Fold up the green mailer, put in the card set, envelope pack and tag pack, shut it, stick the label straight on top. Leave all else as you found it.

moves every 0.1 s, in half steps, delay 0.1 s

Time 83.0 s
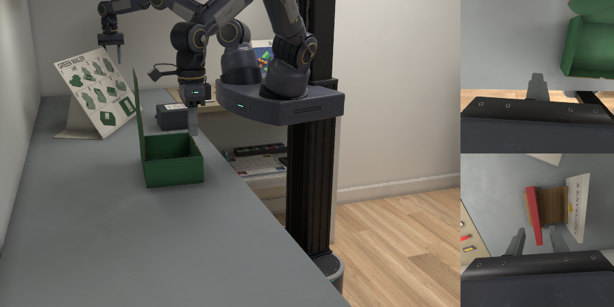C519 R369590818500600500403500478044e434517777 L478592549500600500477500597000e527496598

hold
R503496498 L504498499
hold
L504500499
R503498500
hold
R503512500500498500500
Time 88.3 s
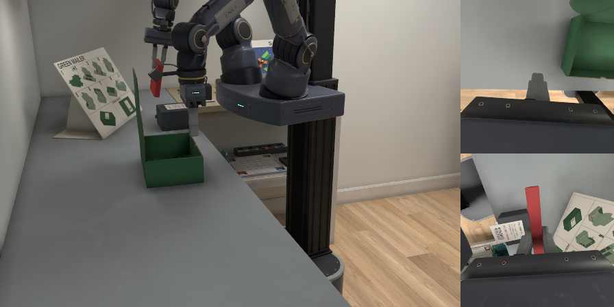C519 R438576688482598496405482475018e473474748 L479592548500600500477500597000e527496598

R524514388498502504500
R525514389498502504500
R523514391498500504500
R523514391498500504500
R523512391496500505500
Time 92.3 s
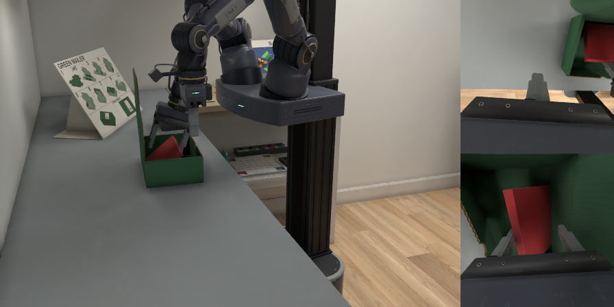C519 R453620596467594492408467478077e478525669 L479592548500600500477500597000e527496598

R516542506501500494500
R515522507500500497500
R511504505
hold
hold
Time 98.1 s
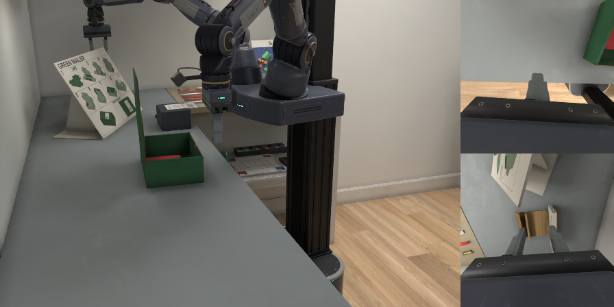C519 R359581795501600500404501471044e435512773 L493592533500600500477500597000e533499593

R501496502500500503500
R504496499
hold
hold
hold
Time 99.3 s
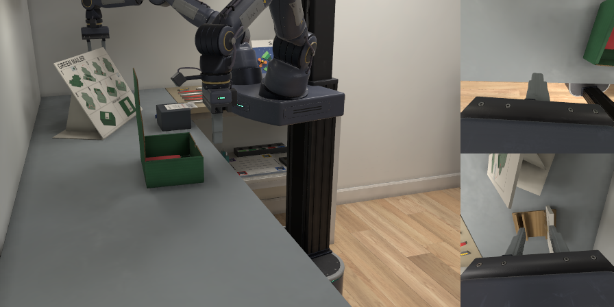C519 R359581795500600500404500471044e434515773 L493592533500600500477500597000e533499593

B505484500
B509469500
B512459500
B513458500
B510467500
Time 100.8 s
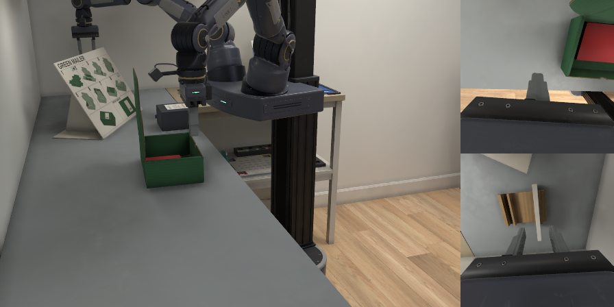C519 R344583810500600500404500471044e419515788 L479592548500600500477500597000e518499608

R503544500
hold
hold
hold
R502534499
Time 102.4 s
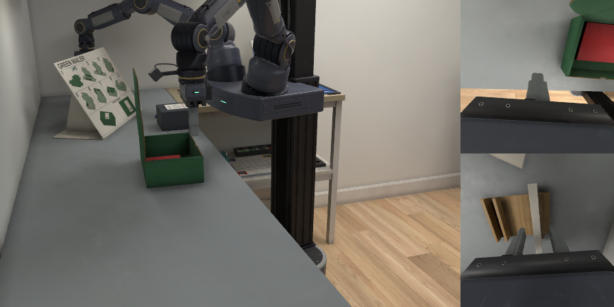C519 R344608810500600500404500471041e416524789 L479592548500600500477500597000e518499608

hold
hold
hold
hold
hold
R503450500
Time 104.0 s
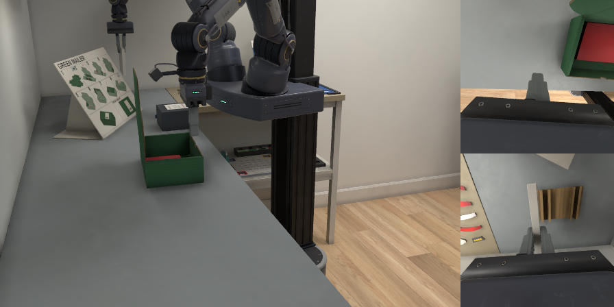C519 R381577820498600500404498471011e446488793 L479592548500600500477500597000e518499608

R571480423498498504500
R549494399498496504500
R535500390496496505500
R530504386496498505500
R530504386496498505500
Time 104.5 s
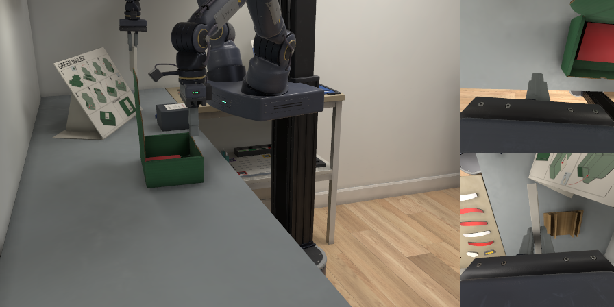C519 R396574797493600498405493468011e465476787 L479592548500600500477500597000e518499607

R529504389498496504500
R526504388497496507500
R526504388497498507500
R528504387496498505500
R528502387496496505500
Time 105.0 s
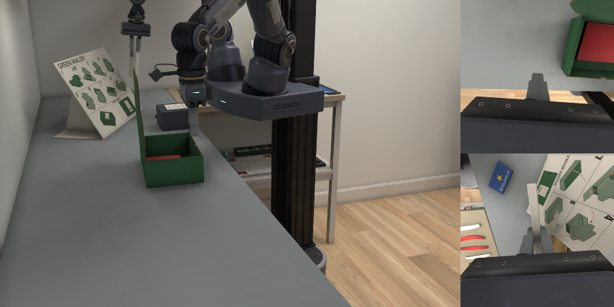C519 R403576767488599496407487466011e473474785 L479592548500600500477500597000e518499608

R528502387496496505500
R528504390496498505500
R528504390496498505500
R528504387496498505500
R528504387496498505500
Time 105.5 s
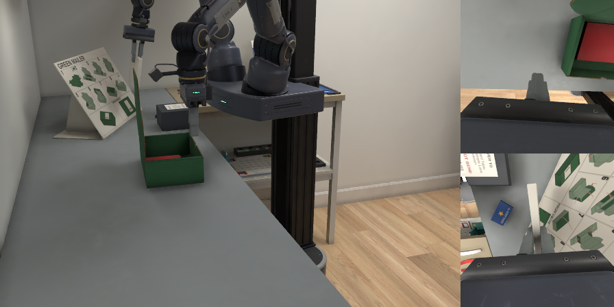C519 R410577737483598493409482464011e470474784 L479592548500600500477500597000e518499608

R528504390496498505500
R528504390497498507500
R528504390497498507500
R526504391496498505500
R528504390496496505500
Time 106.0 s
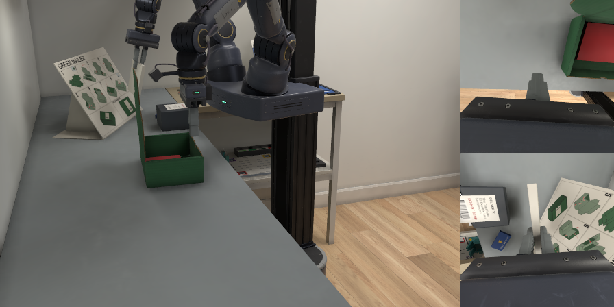C519 R417578706478597491411476462011e456476773 L479592548500600500477500597000e518499608

R529502392496496505500
R528502387496498505500
R525502397496498505500
R517502437
R506500481
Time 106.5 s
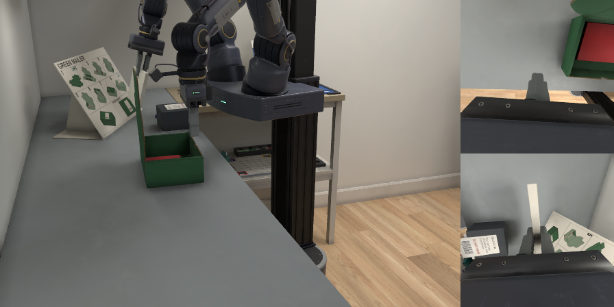C519 R424579677474596488413471460011e446480752 L479592548500600500477500597000e518499608

R500498503498500501500
hold
hold
hold
hold
R499498506
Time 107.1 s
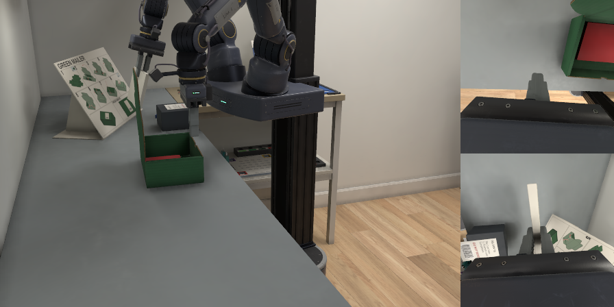C519 R424579677473596488413471460011e446481749 L479592548500600500477500597000e518499608

R497500507
R499500506
hold
hold
B500502499
B498508498
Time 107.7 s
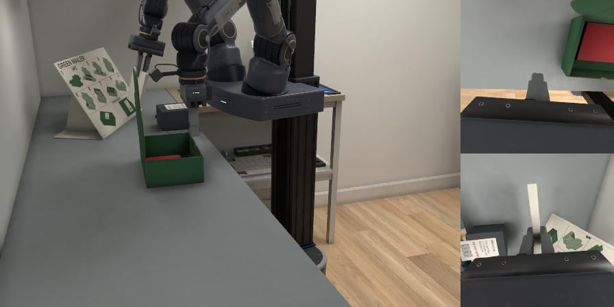C519 R424580677473596488413471460011e446481750 L479592548500600500477500597000e518499608

B496518495
B493528493
B492537490
B490545488
B489553486
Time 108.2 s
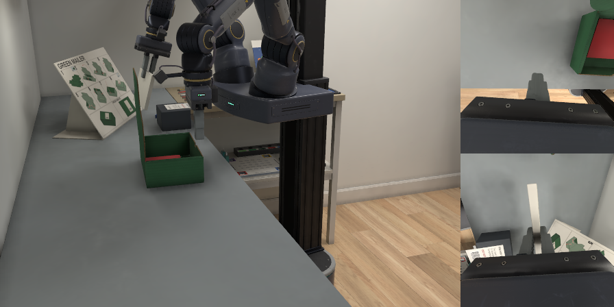C519 R431580670473596488412471463011e454481743 L483592539500600500479500598000e523499599

B487558485
B486563483
B486566482
B486567482
B485568482
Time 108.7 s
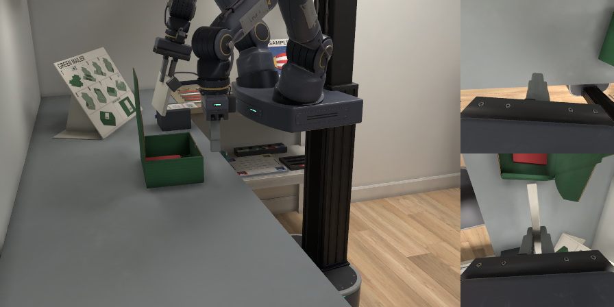C519 R452580647472596490410471469011e480481717 L495592513500600500486500599000e539499569

B485567482
B486566482
B487564483
B488557485
B488552486
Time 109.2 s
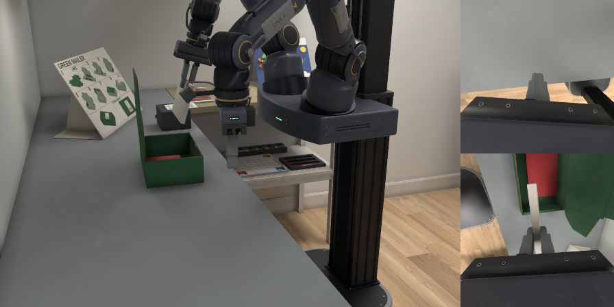C519 R468580627472596492408471474011e498481698 L503592491500600500491500600000e549499547

B490545488
B492536490
B494527493
B496517495
B498508498
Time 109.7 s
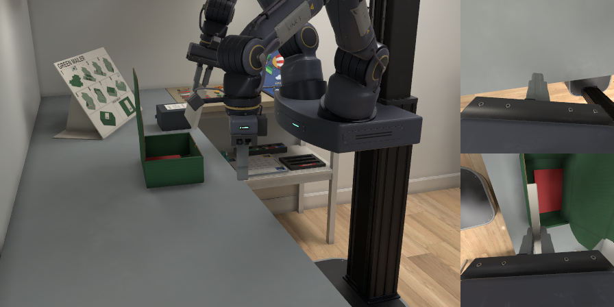C519 R477580613472596493407471477011e512481682 L507592476500600500495500600000e557499529

hold
hold
hold
hold
hold
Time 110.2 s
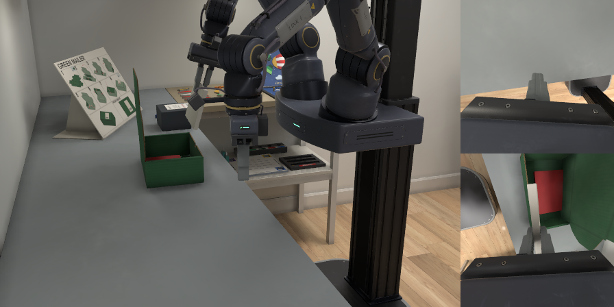C519 R478580613472596493407471478011e513481680 L508592476500600500495500600000e557499527

hold
hold
R473508492 L486498542500496500500
R442518480 L470498582500494500500
R425524477 L458496603500494500500
R428522478 L461496601500492500500
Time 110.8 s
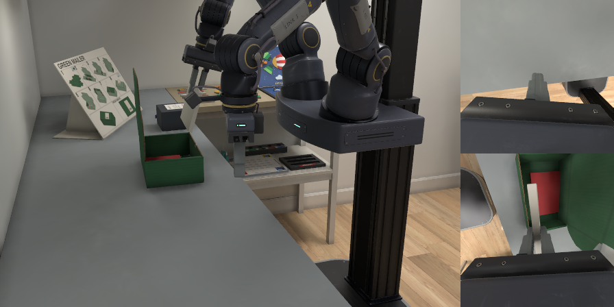C519 R472582610472596493407471478011e510483677 L504592484500600500493500600000e557496530

R431522475 L463498600500492500500
R436520479 L464498599500492500500
R460512489 L464498599500494500500
R486502498 L463496600500494500500
L463496600500492500500
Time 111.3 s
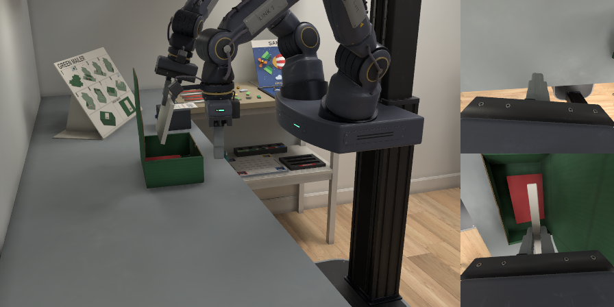C519 R455587605472596494407471478011e500492671 L494592510500600500487500599000e553490540

L462498603500492500500
L463500600500494500500
L462498598501494502500
L462498598502492499500
L466498590502492499500
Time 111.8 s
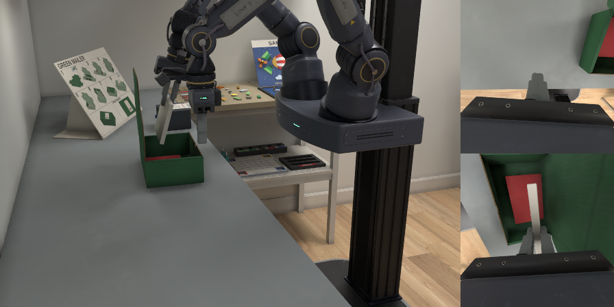C519 R455587605472596493407471478011e500492671 L483592536500600499480501598000e546488550

L478498559
L493498522
hold
hold
hold
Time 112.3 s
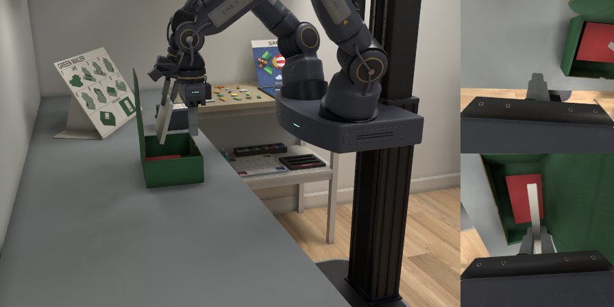C519 R455587605472596493407471478011e500492671 L478592549500600500477500597000e542488555

hold
R503498500
R503498498 L502498503
hold
L501498502
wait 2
R495522476497500507500
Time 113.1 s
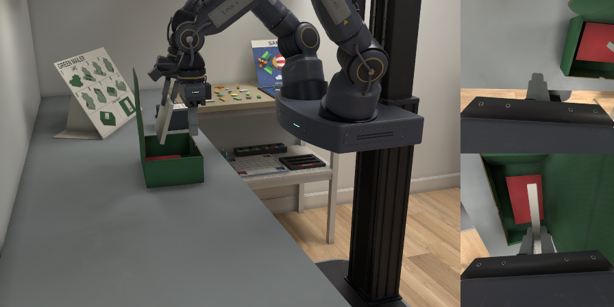C519 R455587604472596493407471478011e500492670 L478592549500600500477500597000e542488555

R488548452498500514500
R481566452498500514500
R476564473
R480554489498500504500
R489540498
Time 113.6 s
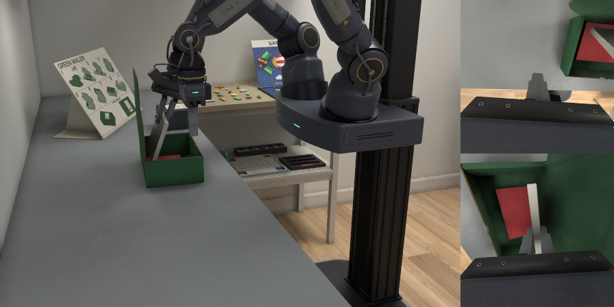C519 R451600596464593492409464478011e497498659 L478592549500600500477500597000e542488555

R498524501
R501512502500500500533
hold
R501500502
hold
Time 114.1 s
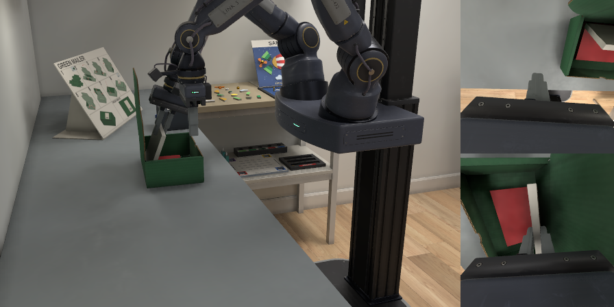C519 R449606595464593491410463478012e495502656 L478592549500600500477500597000e542488555

hold
hold
R504502502500500500533
R513520505500500497500
R522540507501500494500
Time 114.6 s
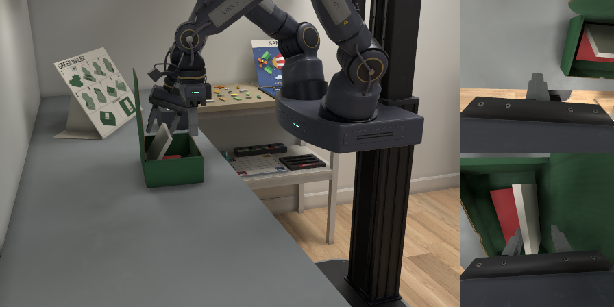C519 R449606595464593491410463479059e495502656 L478592549500600500477500597000e542488555

R525552507503500490500
R523558508504500485500
R521558505504500485500e472544498
R519552506502500489500
R519534506500500493500
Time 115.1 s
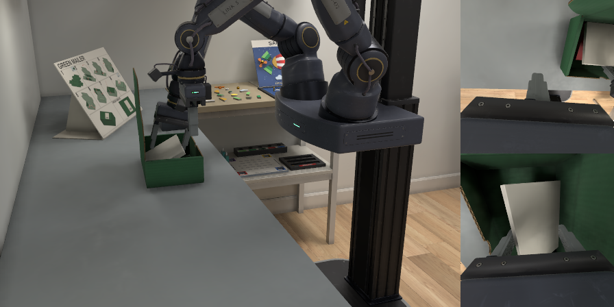C519 R455620597473596494406473478077e490509654 L478592549500600500477500597000e542488555

R516516506
R510502503
hold
hold
hold
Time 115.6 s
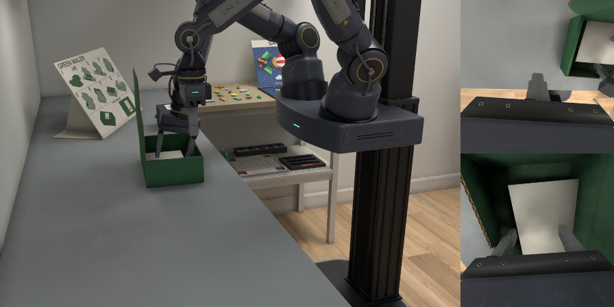C519 R458625597476597494406476478077e489512653 L478592549500600500477500597000e542488555

R512460504
R522420507
R524394510
R517396520502502499505
R503428552500506497500
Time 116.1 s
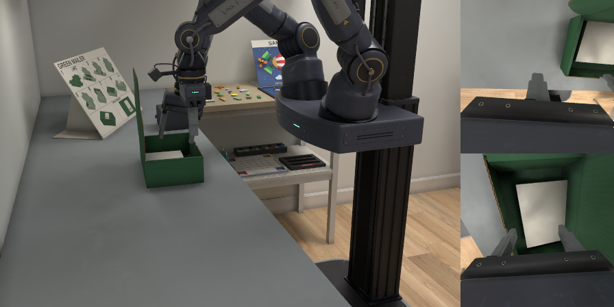C519 R461608599476597494406475478077e493503659 L478592549500600500477500597000e542488555

R488464587499508496500
R481488609501510494500
R479498615501512494500
R479504615501512494500
R479504613499512496500e505496577
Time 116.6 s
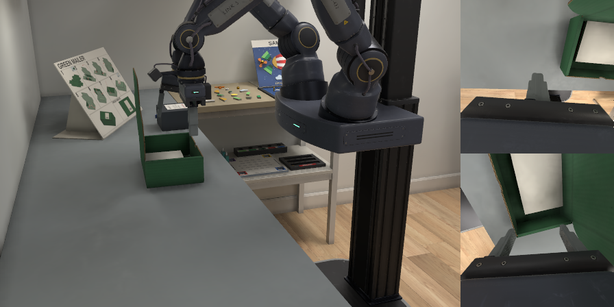C519 R457601626480598496403480487082e498493681 L478592549500600500477500597000e542488555

R480502610499512496500e508498573
R479502613501512494500
R479502613501510494500
R479502613501510494500
R480502610499512496500
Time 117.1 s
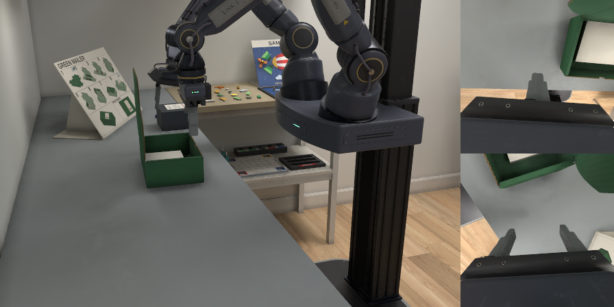C519 R452602653484599498401484496082e501492696 L478592549500600500477500597000e542488555

R479502613499512496500
R479502613501512494500
R479502613501512494500
R480502610499512496500
R481502611499510496500
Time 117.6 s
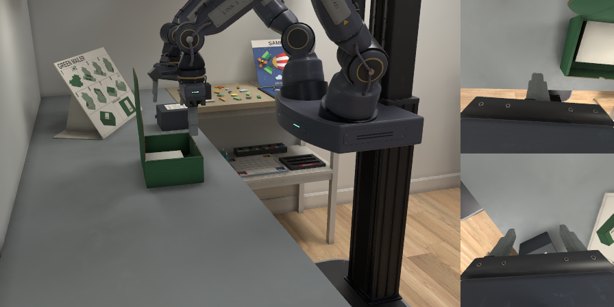C519 R446603683489599499401489507082e505493710 L478592549500600500477500597000e542488555

R480504610501510494500
R478506611501512494500
R480508610502512496500
R481510609502512496500
R481516609499512496500
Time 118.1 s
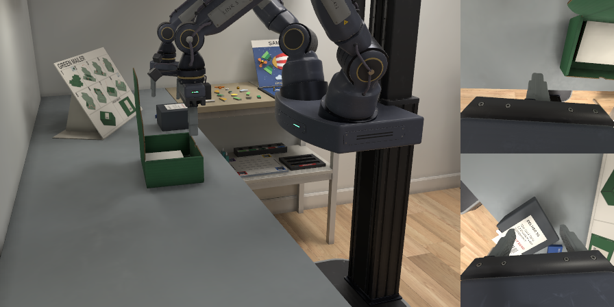C519 R440605712494600500402494517082e506498720 L478592549500600500477500597000e542488555

R480518610499512496500e487548541
R480522610501510494500
R480524607502510496500
R481524604500512497500
R483522598500510497500
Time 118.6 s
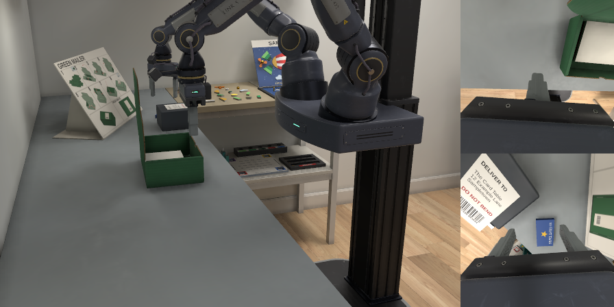C519 R434611741498600500404499527082e503511730 L478592549500600500477500597000e542488555

R491514563500506497500
hold
hold
hold
hold
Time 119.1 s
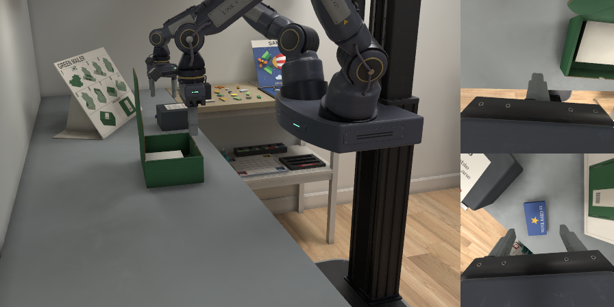C519 R432614752500600500405500531082e500520733 L478592549500600500477500597000e542488555

hold
hold
R502496496
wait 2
R502498499
hold
R504516499
R507550500
